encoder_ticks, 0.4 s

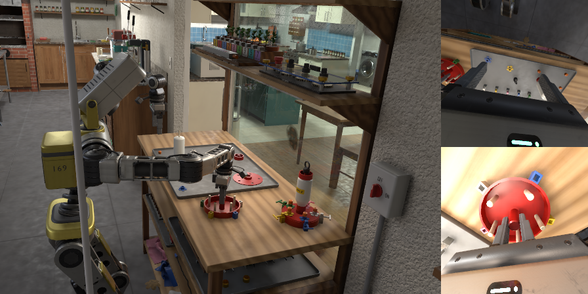R joints 91 20 -98 70 -86 83 -101, 538 -104 49, 0 0 -100, -50 -87 0, 22. L joints -18 131 43 118 132 -86 49, 330 232 267, 0 0 -100, 0 100 0, 110. Torso joints 419. Base. Camera 26 -1409 796, 33 88 -35, 94 -33 5
3080,2279,928,2842,1064,2988,901,22,1839,3537,2533,3394,3550,1070,2602,110,419,0,0,2048

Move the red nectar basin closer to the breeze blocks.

3081,2282,928,2847,1063,2987,903,37,1839,3537,2533,3394,3550,1070,2602,110,419,0,0,2048
